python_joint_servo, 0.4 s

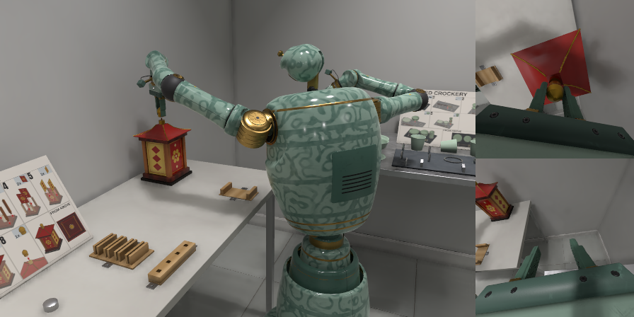R joints 96 87 -65 123 -88 58 -26, 509 -289 275, 59 57 -57, 70 -71 1, 58. L joints -42 136 62 56 -113 126 63, 596 425 294, 0 1 -100, 99 15 0, 30. Torso joints 216. Base. Camera -990 809 649, 86 -40 -33, -43 -90 -2
right.servo_j([1.670, 1.526, -1.134, 2.154, -1.545, 1.012, -0.447])
right.gripper.move(0.058)
left.servo_j([-0.732, 2.375, 1.081, 0.986, -1.971, 2.194, 1.095])
left.gripper.move(0.030)
torso.move(0.216)
base.move(0.000, 0.000, 0.000)

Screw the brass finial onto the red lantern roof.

left.servo_j([-0.743, 2.367, 1.087, 1.000, -1.966, 2.177, 1.113])
left.gripper.move(0.000)
